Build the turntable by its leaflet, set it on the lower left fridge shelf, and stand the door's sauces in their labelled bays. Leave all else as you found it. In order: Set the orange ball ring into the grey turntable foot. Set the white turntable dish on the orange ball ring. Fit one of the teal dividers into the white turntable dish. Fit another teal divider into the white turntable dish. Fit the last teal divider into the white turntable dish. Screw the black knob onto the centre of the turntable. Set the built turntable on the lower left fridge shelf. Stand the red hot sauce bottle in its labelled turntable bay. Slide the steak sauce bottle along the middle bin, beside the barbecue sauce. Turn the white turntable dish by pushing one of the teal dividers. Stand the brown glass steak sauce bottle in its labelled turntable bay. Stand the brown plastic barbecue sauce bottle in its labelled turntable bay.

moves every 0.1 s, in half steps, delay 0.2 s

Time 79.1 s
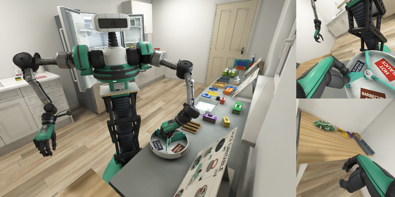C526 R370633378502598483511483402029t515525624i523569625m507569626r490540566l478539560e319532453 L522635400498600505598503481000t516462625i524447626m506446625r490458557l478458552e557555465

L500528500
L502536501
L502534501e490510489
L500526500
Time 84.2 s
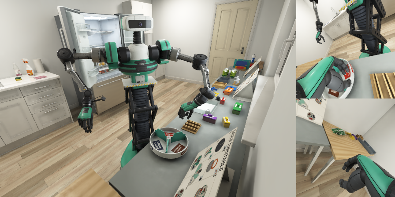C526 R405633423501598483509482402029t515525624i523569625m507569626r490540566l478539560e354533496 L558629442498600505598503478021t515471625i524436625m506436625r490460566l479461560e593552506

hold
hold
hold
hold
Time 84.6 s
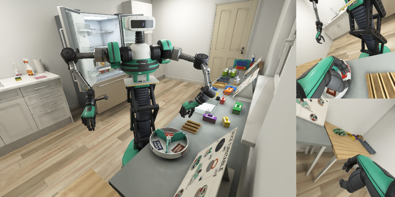C526 R407633426501598482509482402029t515525624i523569625m507569626r490540566l478539560e358533501 L560629444498600505598503478021t515471625i524436625m506436625r490460566l479461560e597552510

hold
hold
hold
hold
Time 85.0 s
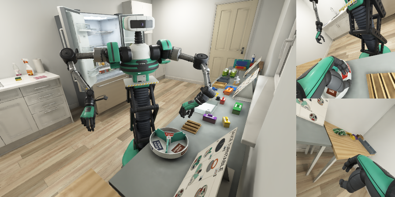C526 R407633426502598483509483402029t515525624i523569625m507569626r490540566l478539560e358533501 L560629444499600505598502478021t515471625i524436625m506436625r490460566l479461560e597552510

hold
L502504508498490496500t500504499i500495500m500495500
L509510520492480493500t500510499i500490500m500490500
L519514535489468491500t500513500i500487500m500487500
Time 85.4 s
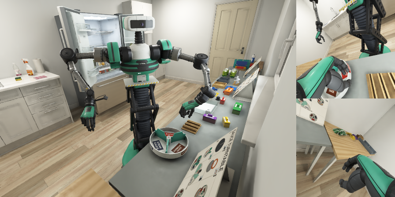C526 R407633425502598483509483402029t515525624i523569625m507569626r490540566l478539560e358533501 L560629444499600505598502479021t515471625i524435625m506436625r490460566l479461560e597552510

L527514544489458491500i500491500
L538512553492452493500
L546508560495450497500
L552504561498448499500
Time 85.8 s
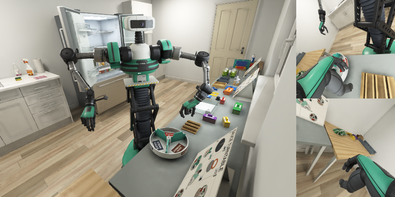C526 R407633426502598483509483402029t515525624i523569625m507569626r490540566l478539560e358533501 L565632451505600498600495505047t515484624i524422625m506422625r490460566l479461560e604550523

L555502563500448500500
L559502565499448502500
L560504564497448501500
L560504564499448502500
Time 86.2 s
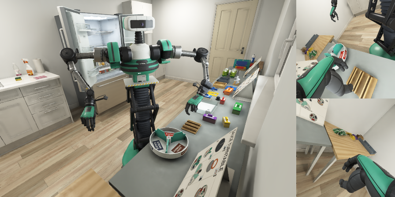C526 R407633426502598483509483402029t515525624i523569625m507569626r490540566l478539560e358533501 L576633465506600498590495542048t515485625i524422625m506422625r490460566l479461560e608545544

L559502565500448500500
L559502565500448500500
L558504563499450502500
L558502563497450501500e477476566
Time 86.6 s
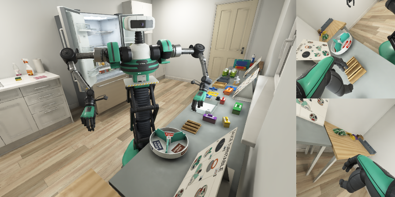C526 R407633426502598483509483402029t515525624i523569625m507569626r490540566l478539560e358533501 L589634478505600499567497574048t515485625i524422625m506422625r490460566l479461560e607539563

L559502565500448500500e474478564
L560502564500448500500
L560502564500448500500
L560504564498448499500
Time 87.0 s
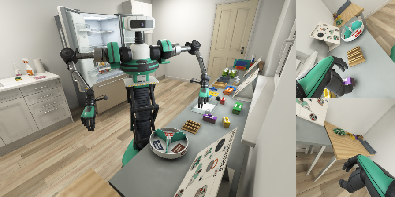C526 R407633426502598483509483402029t515525624i523569625m507569626r490540566l478539560e358533501 L602635492504600500534498594048t515485625i524422625m506422625r490460566l479461560e602534578

L558502563498450499500
L550502553500458500500
L541500541500466500500
L537500536500470500500e505454473
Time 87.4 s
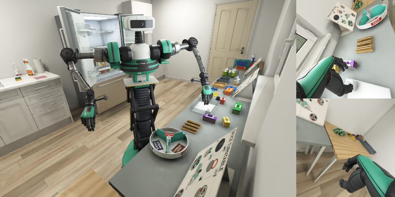C526 R407633426502598483509483402029t515525624i523569625m507569626r490540566l478539560e358533501 L614636505504600501497499600048t515485625i524422625m506422625r490460566l479461560e598527586

L541500541500466500500e510444455
L549502550498458499500
L557502560498452499500
L562502565498448499500
